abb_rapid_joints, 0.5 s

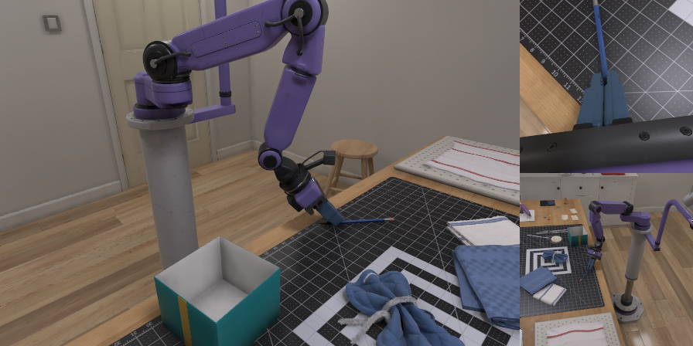R joints 13 -40 68 131 161 61 -9, 417 185 22, 42 54 -73, 79 -62 0, 5. Camera 789 -384 434, -67 61 -41, 68 73 -1
MoveAbsJ [12.7,-39.5,68.5,130.5,160.8,60.8,-9.3], vmax, fine, tool0;
g_MoveTo 5.5;

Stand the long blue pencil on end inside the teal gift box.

MoveAbsJ [11.5,-38.2,56.0,136.0,161.5,47.7,-13.9], vmax, fine, tool0;
g_MoveTo 0.0;
